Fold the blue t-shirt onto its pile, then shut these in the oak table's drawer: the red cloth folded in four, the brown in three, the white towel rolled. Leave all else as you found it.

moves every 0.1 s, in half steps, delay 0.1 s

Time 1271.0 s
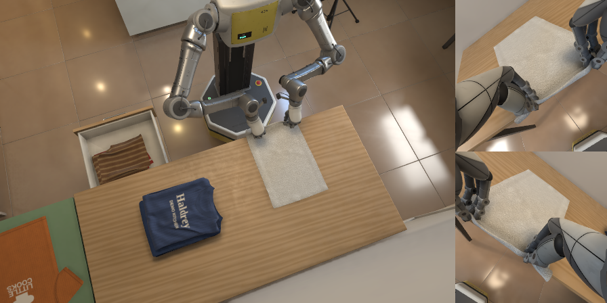C570 R543907421501597525540523411000t517539636i523555636m507556636r488551632e446831419 L581907435484597520476477594000t517459635i526443636m506443636r489451630e641871516

R503498490531500512500t503528489 L503498490531500512500t503475490
R503498490529500511500t503528489 L505498493531500512500t503475490
R503498490529500511500t503528489 L505500493529500510500t503475490
R503500490531500512500t503528489 L503500492529500510500t503475490
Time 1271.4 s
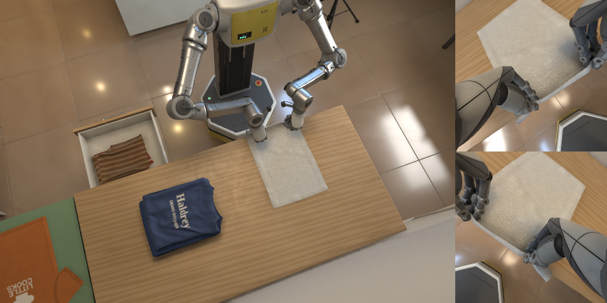C570 R543907420492587549537549421000t517539636i523555636m507555636r488551632e452822414 L581907433475586544480451585000t517459635i526443636m506443636r489451630e640867505

R503500492531500510500t503528489 L503498490531500510500t503475490
R501500492531500510500t503528489 L503500490531500510500t503475490
R501500492531500512500t503528489 L503502492529500510500t503475490e491478457
R503500492529500511500t503528489 L503502492529500510500t503475490e499468454
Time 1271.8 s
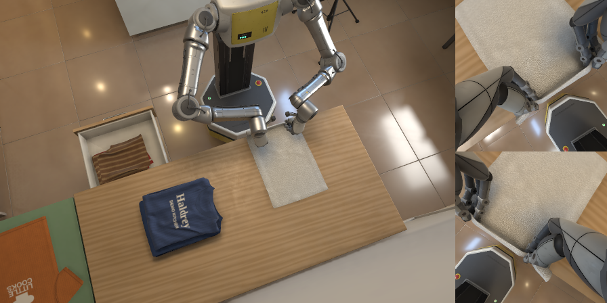C570 R543907419486573567533567433000t516539636i523555636m507555636r488551632e457820412 L582907432470573561484433573000t517459635i526443636m506443636r489451630e637865498

R503500492529500511500t503528489 L505500493531500512500t503475490e502460452
R503500494527500509500t503528489 L505500495527500509500t503475490e499462458
R502500498515500506500t503528489 L502498496514500504500t503475490
Rt503528489 Lt503475490
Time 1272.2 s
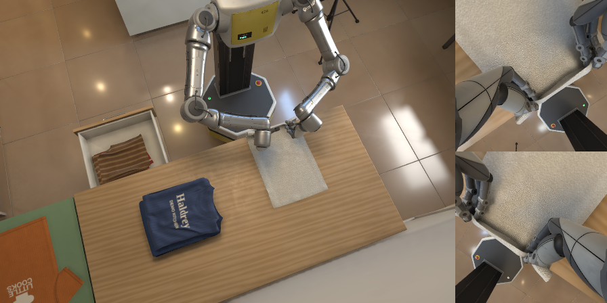C570 R544907417482557580527581449000t516539636i523555636m506555636r488551632e465821411 L582907431465556575489418557000t517459635i526443636m506443636r489451630e637857489

Rt503528489 Lt503475490
Rt503528489 Lt503475490
Rt503528489 Lt503475490
R500498498t503528489 L502500500t503475490
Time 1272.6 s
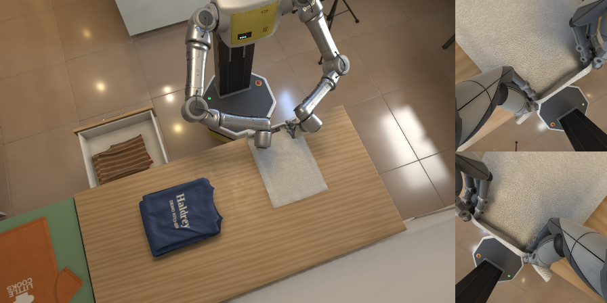C570 R544906418481556580527582449000t516539636i523555636m506555636r488551632e466821411 L582907431465557575489418557000t517459635i526443636m506443636r489451630e637857488

R501498492t503528489 L503498494t503475490
R503496488t503528489 L503496490t503475490
R504496486t503528489 L505498489t503475490
R504498486t503528489 L505498489t503475490
